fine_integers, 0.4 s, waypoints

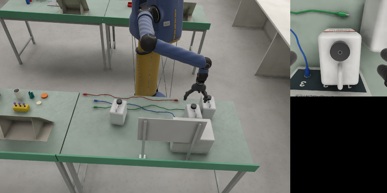R 817 -245 252, 0 0 -100, 61 79 0, 139, tips 0 -82 176, 15 80 178, -15 80 178. Base. Camera 1556 -1357 1577, -54 43 -73, 58 81 5
81677,-24458,25151,-10172,-29708,-45,13876,0,-8156,17631,1517,7974,17815,-1517,7965,17797,0,0,0

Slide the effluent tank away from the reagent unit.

86242,-27133,14961,-9079,-30135,-46,13862,0,-8174,17648,1517,7954,17819,-1517,7922,17786,-5,4,-1
